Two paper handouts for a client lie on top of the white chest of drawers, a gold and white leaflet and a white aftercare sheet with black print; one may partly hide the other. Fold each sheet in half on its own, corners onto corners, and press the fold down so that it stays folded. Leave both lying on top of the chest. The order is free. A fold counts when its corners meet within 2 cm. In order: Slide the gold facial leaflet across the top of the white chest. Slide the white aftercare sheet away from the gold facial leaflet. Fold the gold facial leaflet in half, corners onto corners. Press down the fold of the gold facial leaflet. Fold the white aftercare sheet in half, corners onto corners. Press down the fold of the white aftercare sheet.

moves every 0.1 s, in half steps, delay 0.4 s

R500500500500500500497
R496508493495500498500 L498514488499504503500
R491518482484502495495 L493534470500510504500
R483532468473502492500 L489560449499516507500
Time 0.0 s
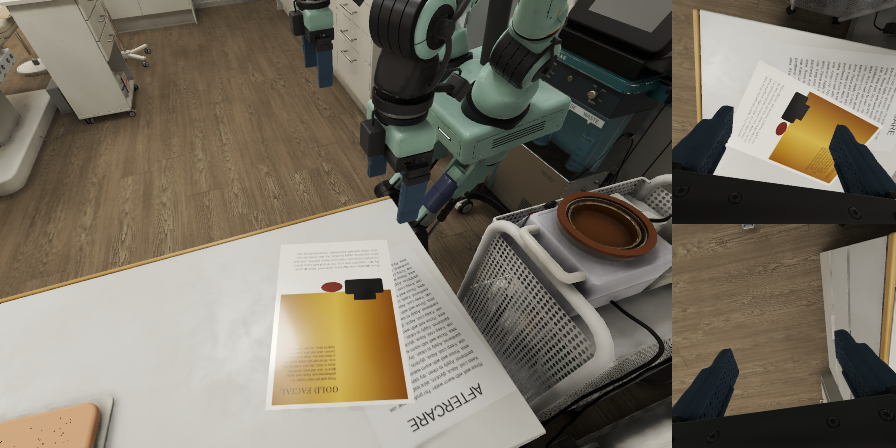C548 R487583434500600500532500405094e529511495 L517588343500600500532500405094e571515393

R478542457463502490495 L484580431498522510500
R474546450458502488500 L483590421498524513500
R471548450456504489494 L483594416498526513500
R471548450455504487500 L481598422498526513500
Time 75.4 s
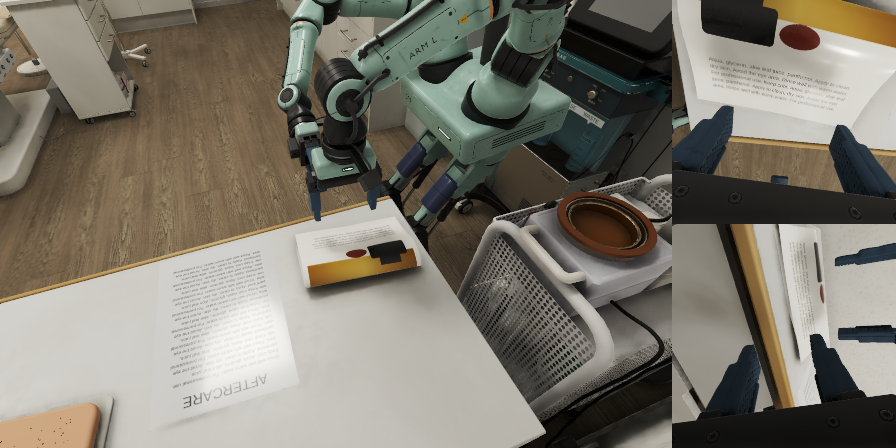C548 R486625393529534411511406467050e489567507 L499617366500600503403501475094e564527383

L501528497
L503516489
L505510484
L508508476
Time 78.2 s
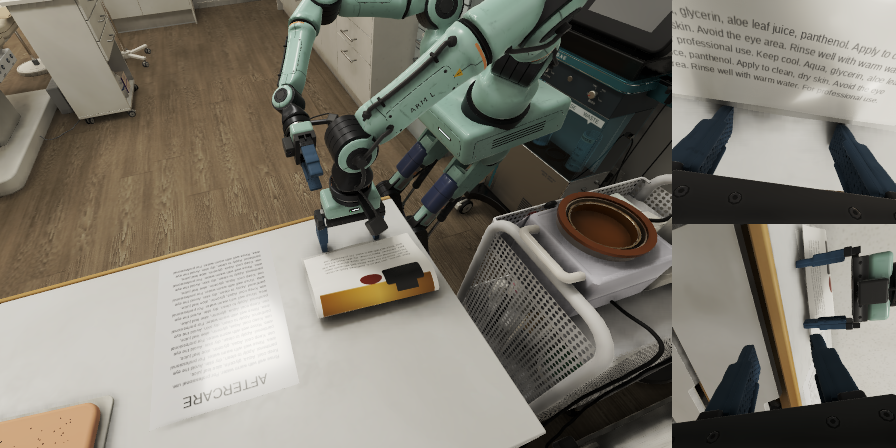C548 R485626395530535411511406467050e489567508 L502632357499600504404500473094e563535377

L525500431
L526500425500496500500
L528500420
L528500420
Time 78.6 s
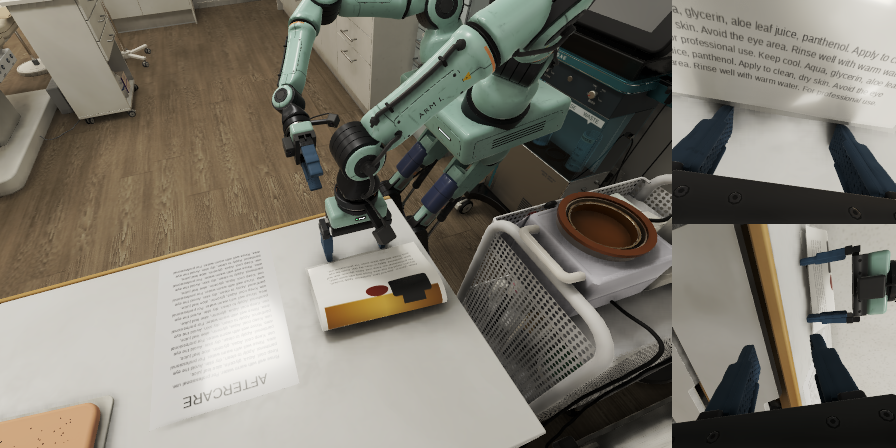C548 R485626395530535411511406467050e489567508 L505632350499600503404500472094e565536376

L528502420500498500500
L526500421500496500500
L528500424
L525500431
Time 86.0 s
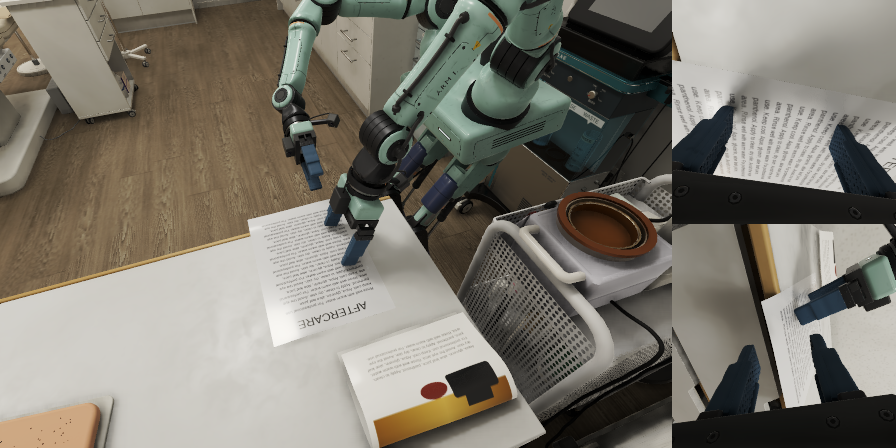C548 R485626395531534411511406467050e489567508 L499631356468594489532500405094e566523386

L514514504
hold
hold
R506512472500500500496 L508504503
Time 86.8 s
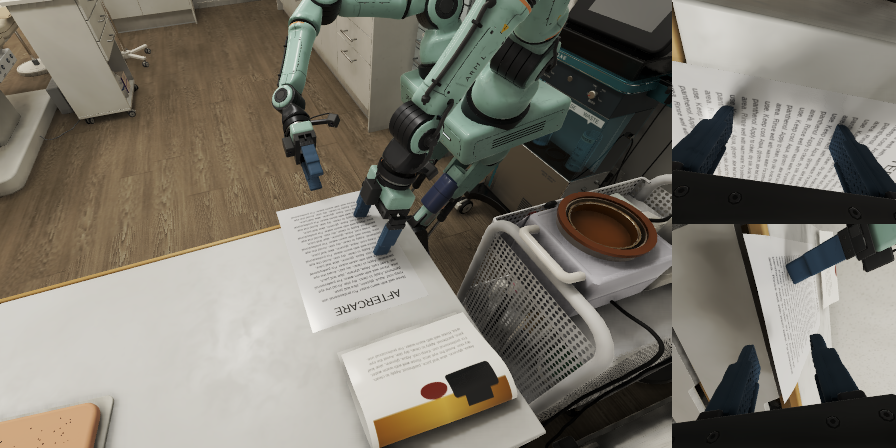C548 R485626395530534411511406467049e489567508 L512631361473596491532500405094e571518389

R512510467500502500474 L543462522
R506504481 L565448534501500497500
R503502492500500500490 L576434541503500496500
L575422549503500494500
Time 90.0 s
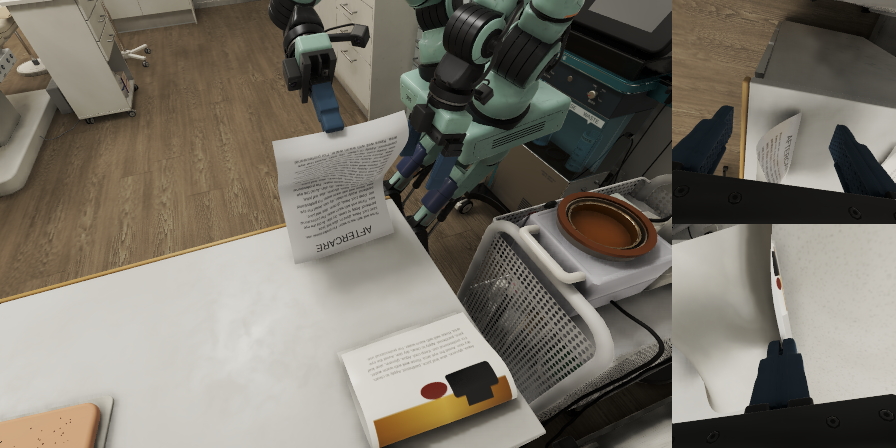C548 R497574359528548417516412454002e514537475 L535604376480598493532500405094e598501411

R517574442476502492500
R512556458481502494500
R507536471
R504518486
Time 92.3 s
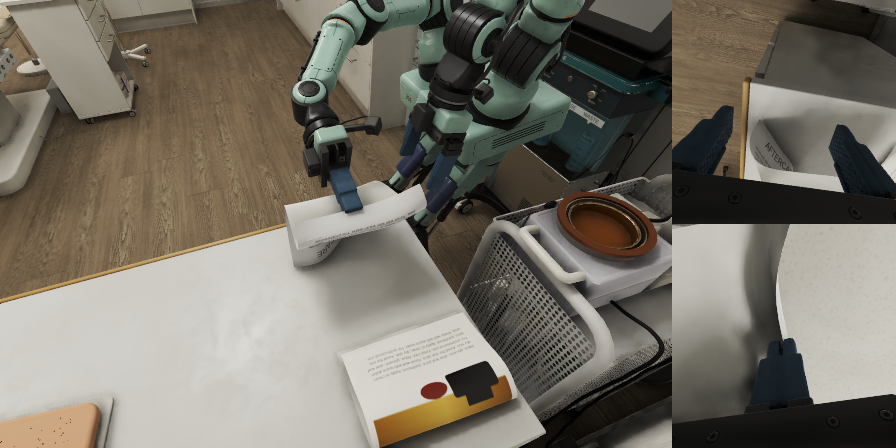C548 R503593342530529409509404473002e512562464 L535604376480598493532500405094e598501411

R479424568516498505500
R479426568516500505500
R478428570514500504500
R477432573511500503500
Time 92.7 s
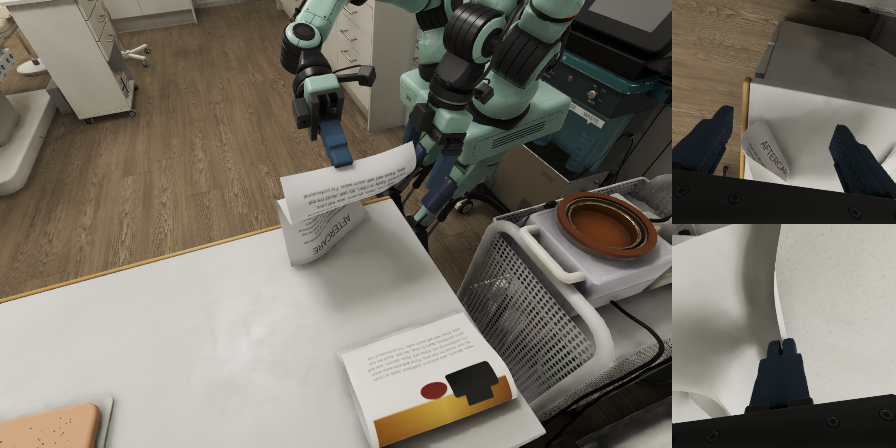C548 R500579353529541413513409461002e512545472 L535604377480598493532500405094e598501411

R479440568508500503500
R482452557
R489472535
R494486514502500499500
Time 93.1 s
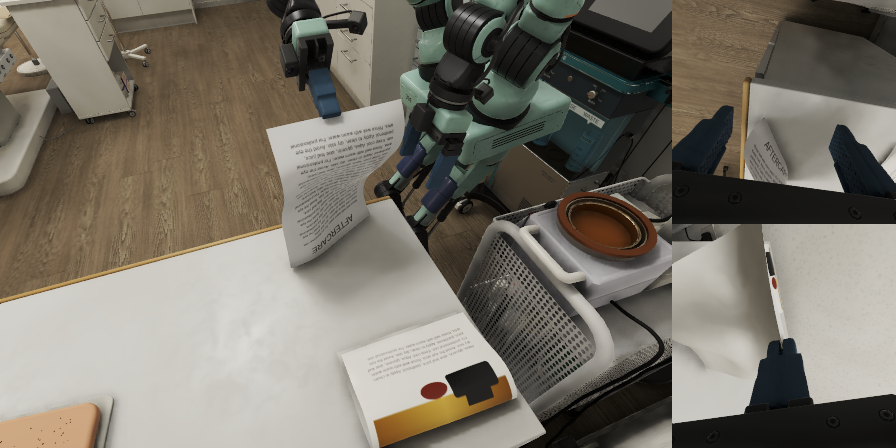C548 R495566365528549418516413453002e514533479 L535604376480598493532500405094e598501411

R499496503
hold
hold
hold
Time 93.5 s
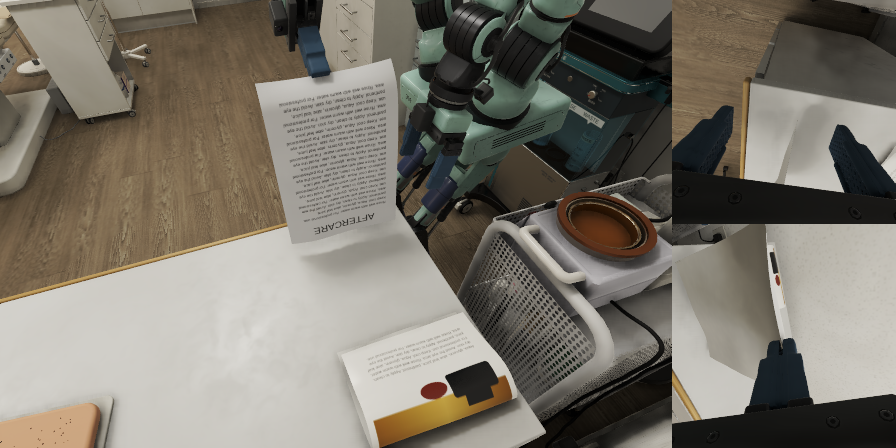C548 R492557376527553419517415450002e515526487 L535604377480598493532500405094e598501411

hold
hold
hold
hold
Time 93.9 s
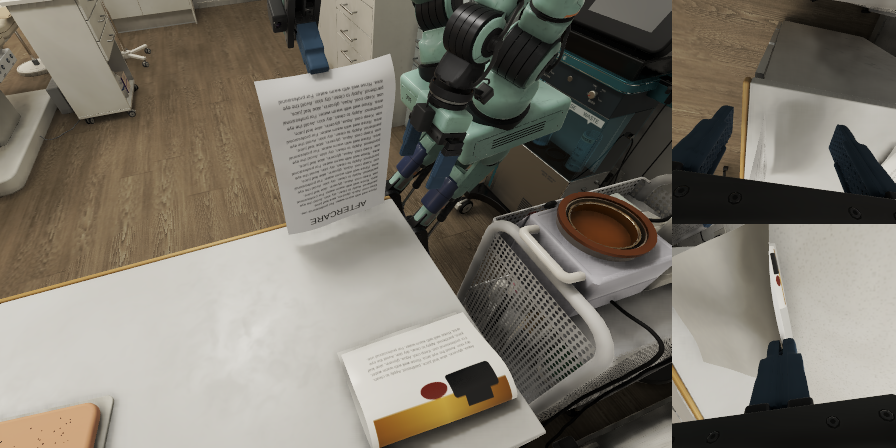C548 R492557376527553420517415450002e515526487 L535604376480598493532500405094e598501411

hold
hold
hold
hold
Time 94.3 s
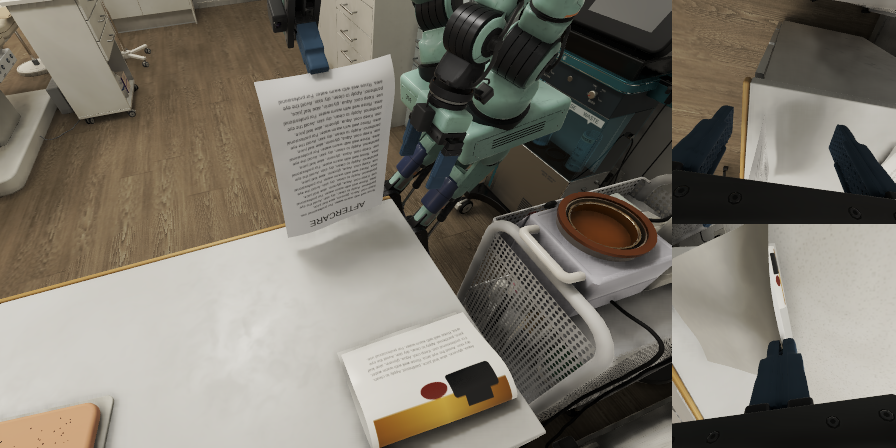C548 R492556376527553420517415450002e515526487 L535604376480598493532500405094e598501411

hold
hold
hold
hold
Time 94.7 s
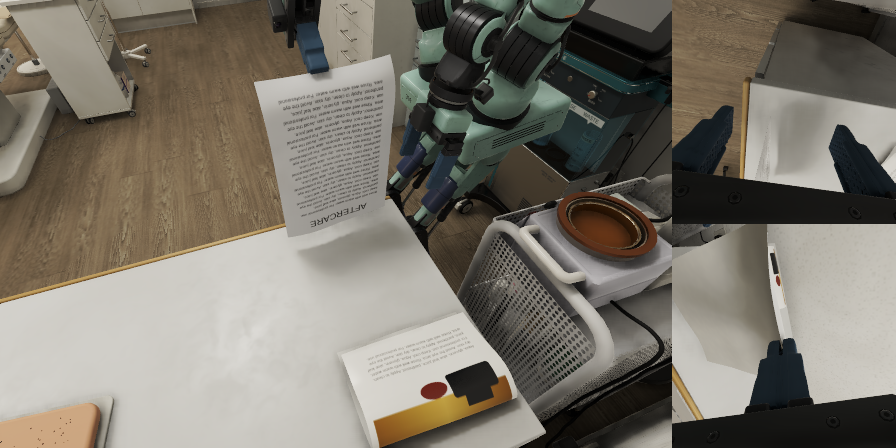C548 R492556376527553420517415450002e515526487 L535604376480598493532500405094e598501411

hold
R502506495
R503510489
R507518478
R510522468
R514528454
R519532445
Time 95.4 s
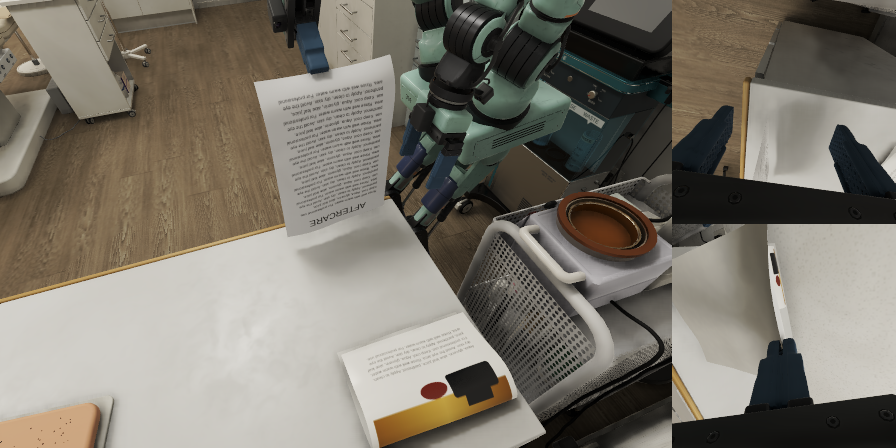C548 R492557376527553420517415450002e515526487 L535604377480598493532500405094e598501411

R523540436496500500500
R524546429493500499500
R523556427487500498500
R522564425486500496500
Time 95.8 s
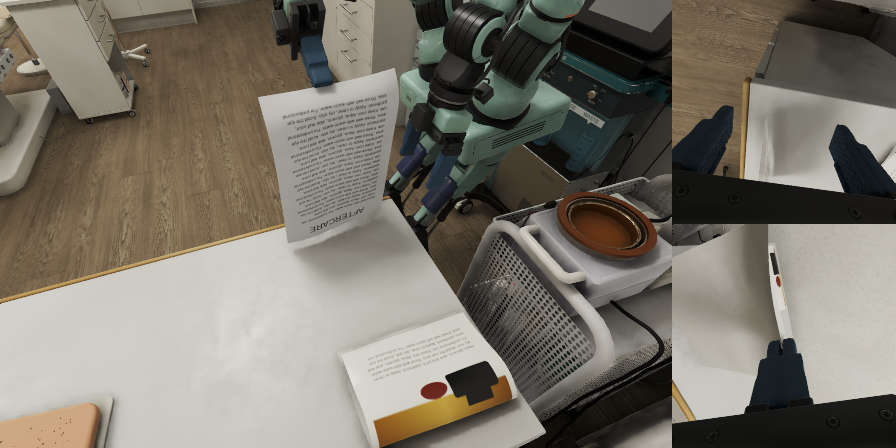C548 R493560370527553420517415450002e515529482 L535604377480598493532500405094e598501411

R523574427483500493500
R521580432480500492500
R520586440478500493500
R515588447477502494500
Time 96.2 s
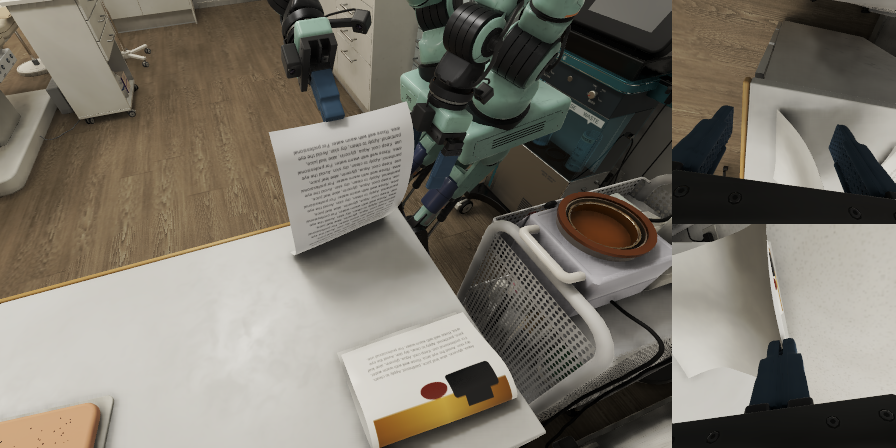C548 R498568358528550418516413453002e516537473 L535604377480598493532500405094e598501411

R514582454478502493500
R511574460478502493500
R508558473483500493500
R505544484489500497500
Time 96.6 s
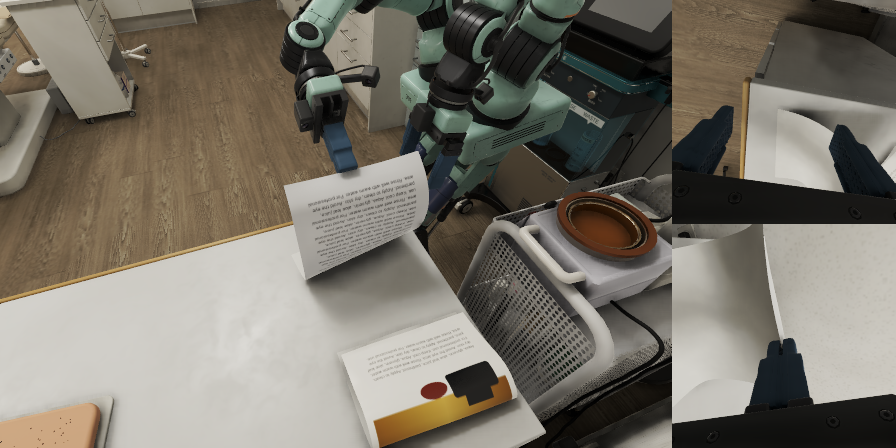C548 R502582346530539413513408463002e515551465 L535604376480598493532500405094e598501411

R501522493495500498500
R501508497
hold
hold
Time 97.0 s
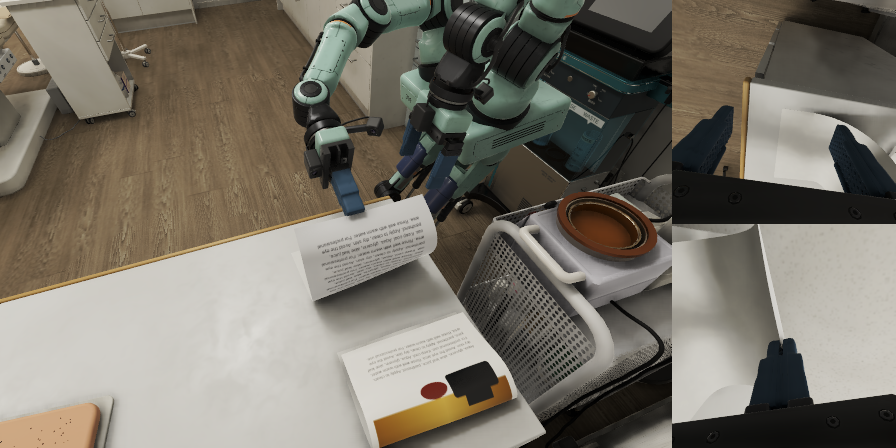C548 R504596339531527409509404475002e514567461 L535604376480598493532500405094e598501411

R500500500
hold
hold
L498504496498500501500
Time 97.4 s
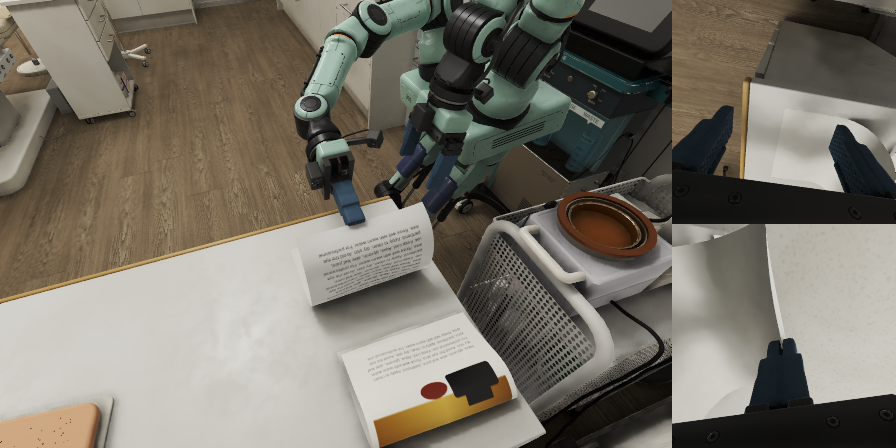C548 R505598338531524408508403477002e514570460 L535604376480598493532500405094e598501411

L496510484495498503500
L490522469490496507500
L485534454484496513500
L479544443480496517500
L475548439481496524500
L470548443482498530500
L469546453485500532500
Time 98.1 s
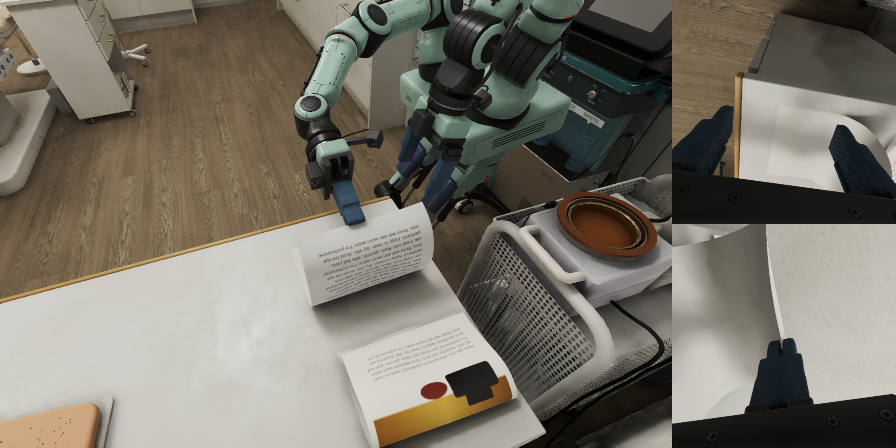C548 R505598338531525408508403477002e514570460 L534607372477597488534496406094e596501409

L468542469489502535500
L468536483494504535500
L470528495500506534500
L477520503504506529500
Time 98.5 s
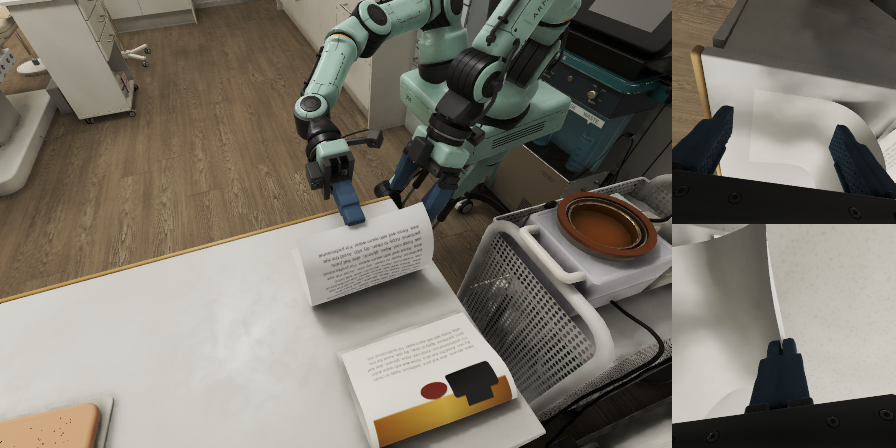C548 R505598338531525408508403477002e514570460 L530615363465591478536492407094e591504404

L483514507505504522500
L490508507503502514500
hold
hold
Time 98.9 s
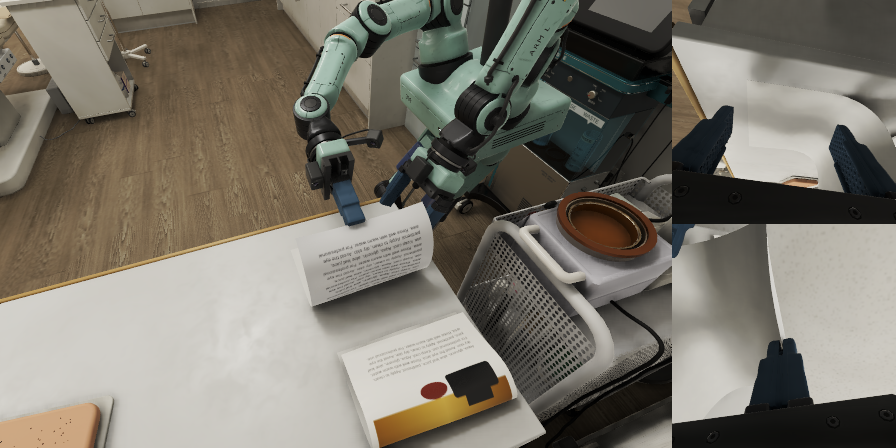C548 R505598338531525408508403477002e514570460 L524621360447581476535496407094e587508397

hold
L491510496496500509460
L481522494493500517460
L477530491491500523460
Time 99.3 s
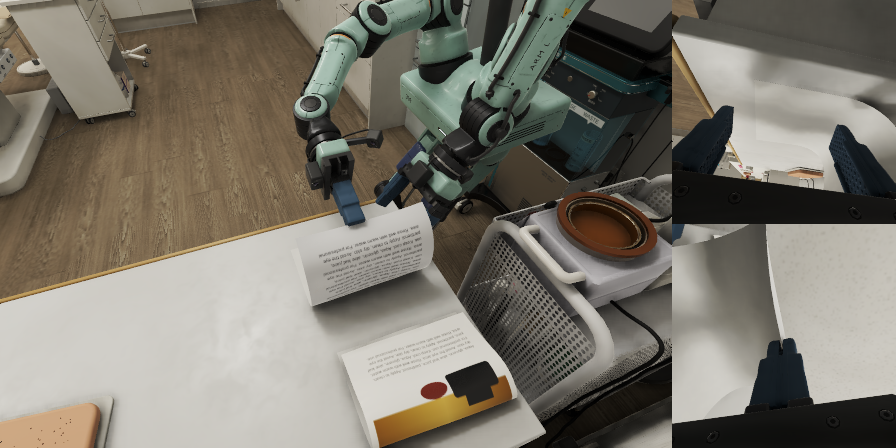C548 R505598338531524408508403477002e514570460 L523622361440577478534500406094e586510393

L481530490491500523476
L487526493493500517500
L492522497497500511500
L495518498
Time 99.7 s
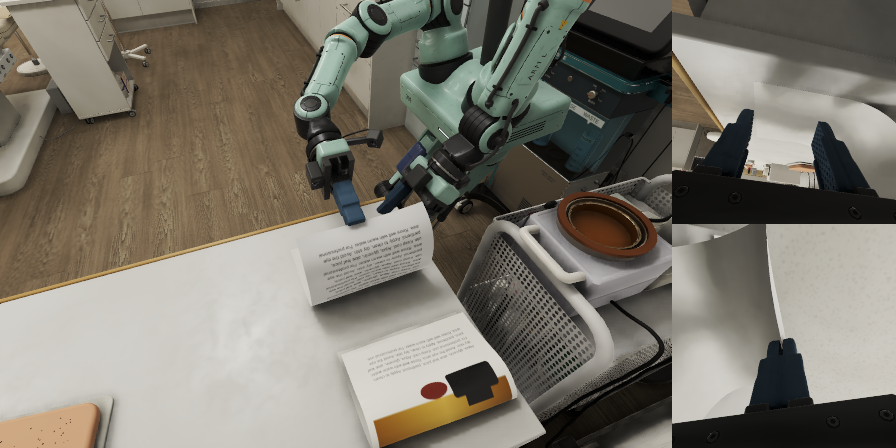C548 R505598338531525408508403477002e514570460 L521625360435572476534500406054e584512391

L497516499
hold
hold
hold
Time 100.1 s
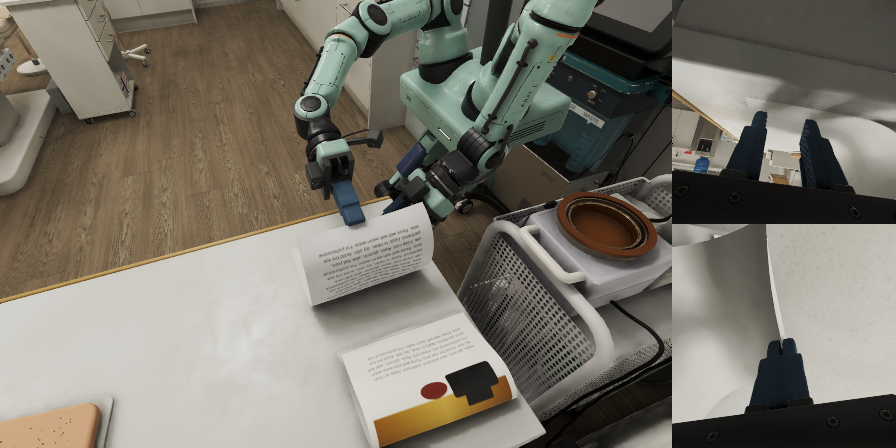C548 R505598338531525408508403477002e514570460 L518629359428565474534500406034e580519384

R493514522 L500512504
R488526547 L497514511501500497500
R481536567503498501500 L494514519
R483540570 L492514527
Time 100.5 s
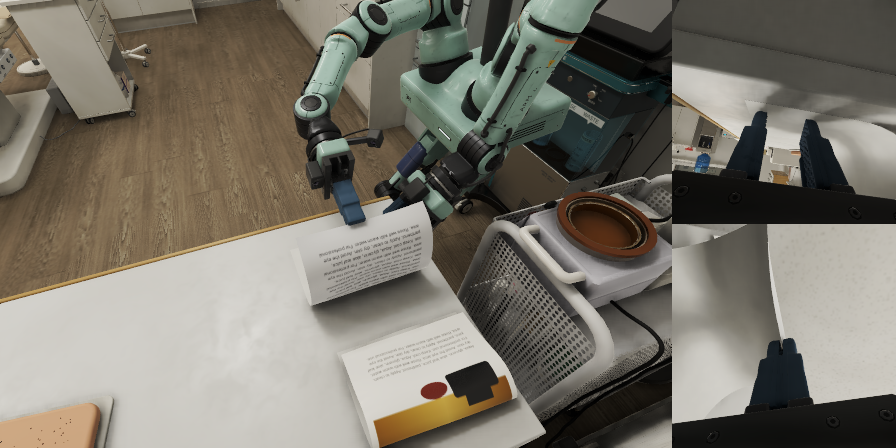C548 R505598338531524408508403477002e514570460 L518629359427563474534500406034e579520383

R481546567505498502500 L491514530503502496500
R482550564507500501500 L490514532503504496500
R481554562508500503500 L491514530
R481556558508500503500 L493514526
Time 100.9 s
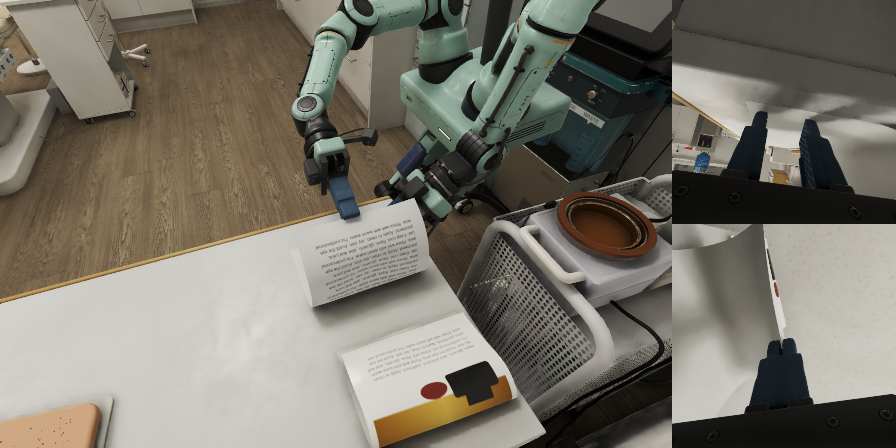C548 R503603346531525408508403476002e508569467 L518629360427563473535499406033e579520383

R483558545508498498500
R488556529509500495500
R495554516506500495500
R497552508
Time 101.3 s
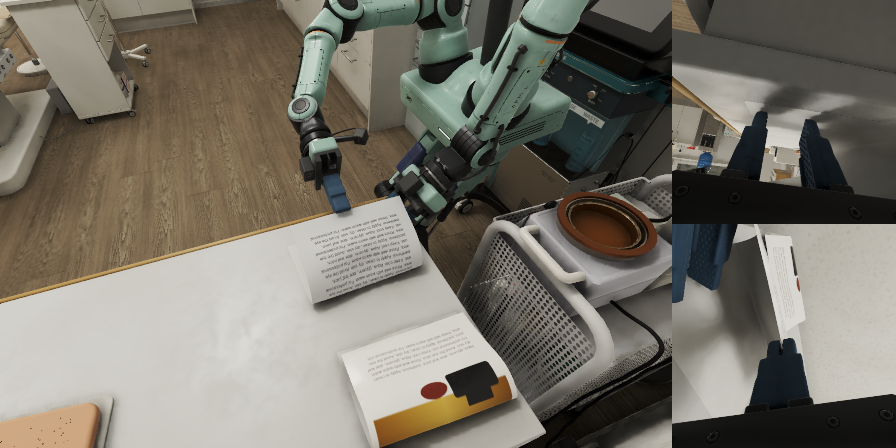C548 R499612358531529409510404472002e500568477 L516629364427563473534500406033e578520384

R497550504
R498544501
R499536498
R500530500
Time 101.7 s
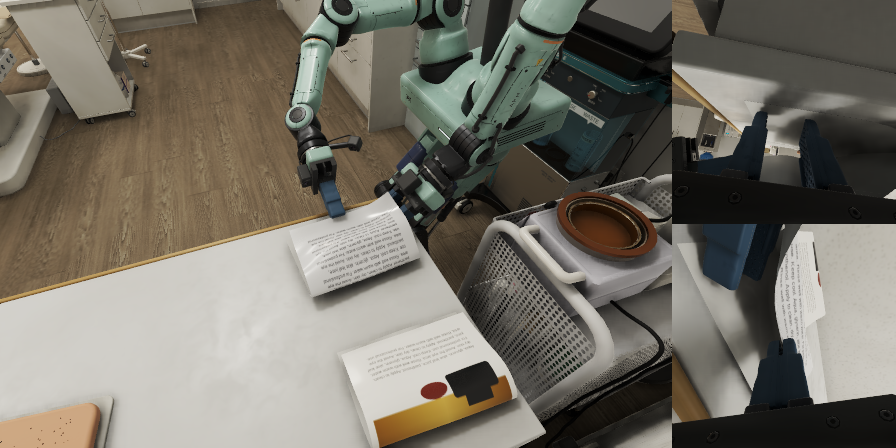C548 R497621363531532411508405468002e498572481 L516629365427563474534500406033e577520384

hold
hold
hold
R498498501
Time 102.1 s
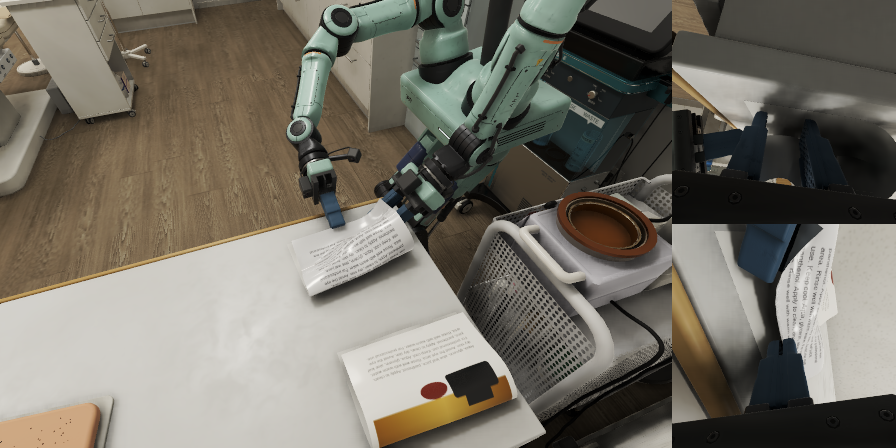C548 R497629363532532411507405468002e498578480 L516629365427563474534500406033e577520384

R498488501
R495484503 L501514506502506495500
R488484504 L501514506502510495500
R483492507 L502514508502514495500
R483498507 L502514508503514496500
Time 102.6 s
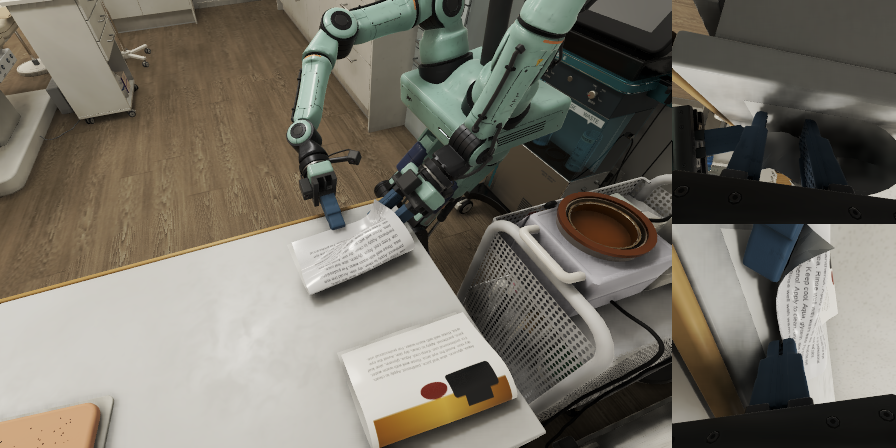C548 R497629363532532411508405469002e498578481 L516629365427563474534500406033e577520384

R487502505
R490506503
R496510502
R498516501 L503514505502502495500
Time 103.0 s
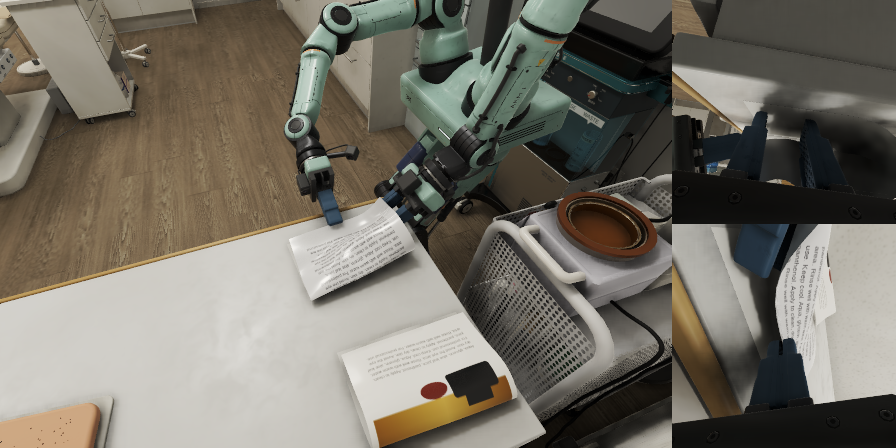C548 R496627364532532411508405468002e497576481 L515629365426563477530499404033e578520384

R499518498
R499516498
R497510499
R498510501
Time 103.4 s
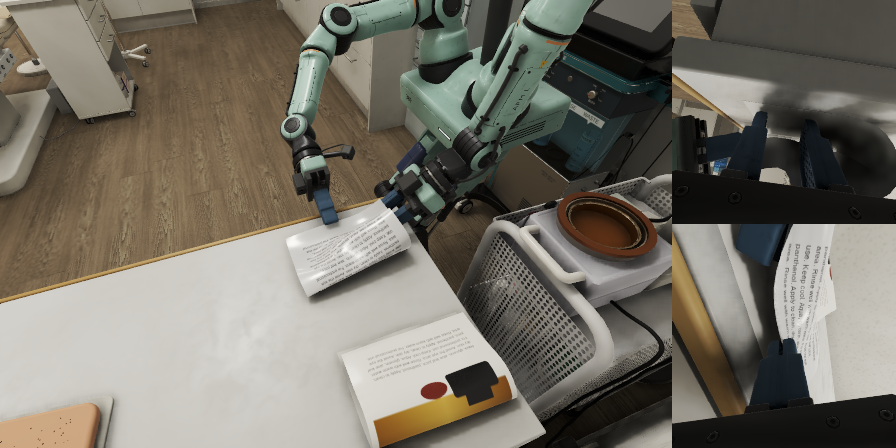C548 R494628365532532411508405468002e497577481 L515629366425562480526500403033e578520383

hold
hold
hold
R497500499
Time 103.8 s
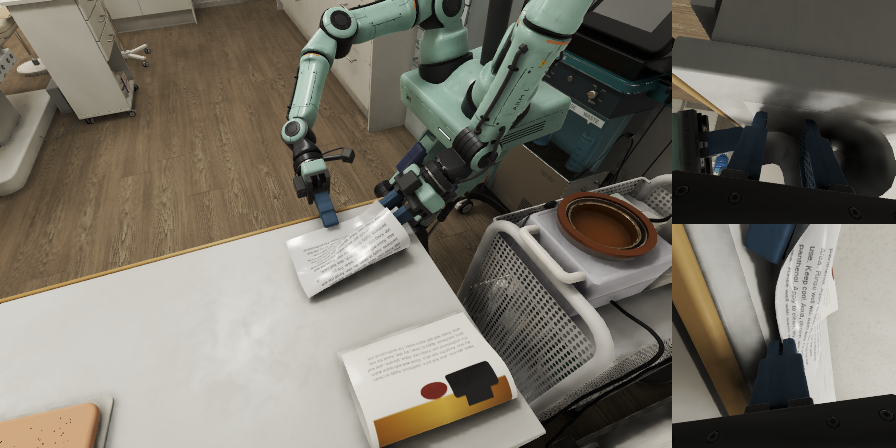C548 R494629365532532411508405469002e497579481 L515629366425563480526499403033e578520383

R497492499
R499490498 L502514508502506495500
L500514509502512495500
hold
R499502498
R499506498
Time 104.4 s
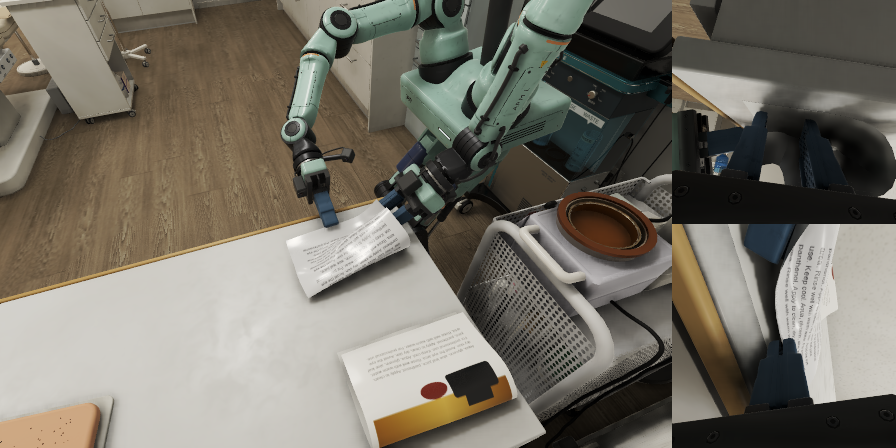C548 R494629365532532411508405469002e497579481 L515629366425563480526500403033e578520383

R499512498501500502500
R500514500499500503500
R500514500 L503512505
L503504505
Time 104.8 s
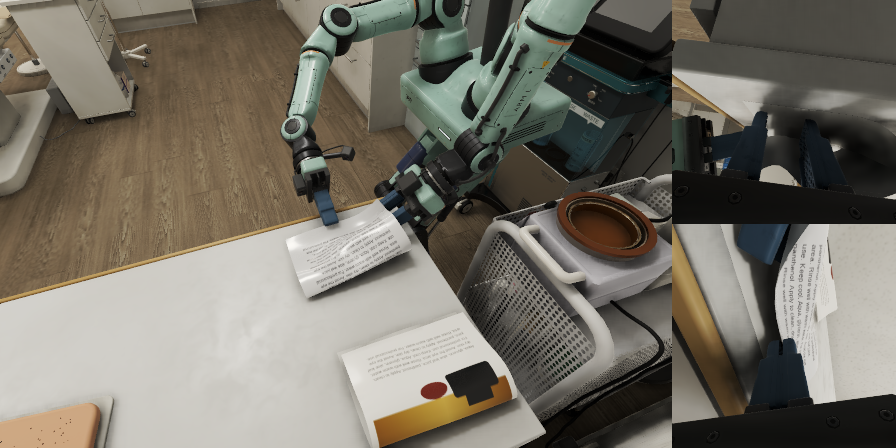C548 R494628365532532411508405468002e497577481 L515629366424563483521500402033e579520383

L506494503
L522488507502496495500
L539484509502492495500
R500512500503502501500 L555486514502488490500
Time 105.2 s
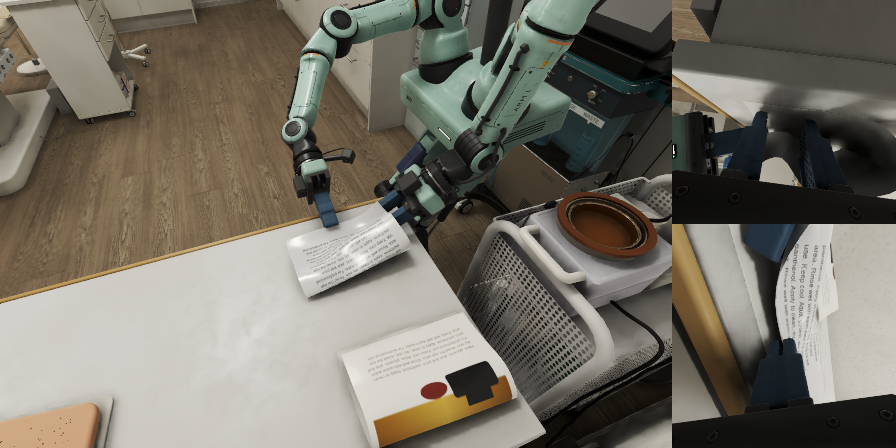C548 R494629365531532411509405469002e497579481 L515629366424563483521499402033e579520383

L562484515504486486526
R500512500502500504500 L553472511504486482500
L537460506506488481540
L516454501507492478534
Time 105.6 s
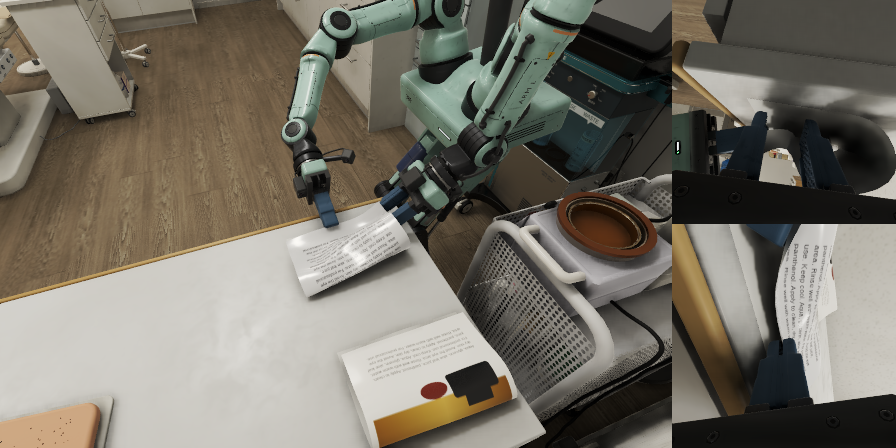C548 R494629365531531410509405470002e497579481 L518628367426565482523500403034e581517385

L507454496508496480500
L501468493505498484500
L500484496503500492500
hold
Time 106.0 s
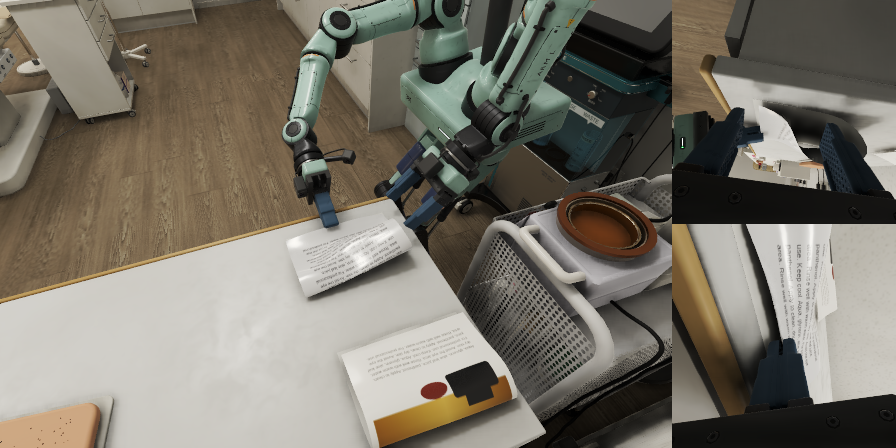C548 R494629364531532410510405470002e497579481 L528623369434572478531500405090e587510394

L499502498
hold
hold
L500500496497502499500
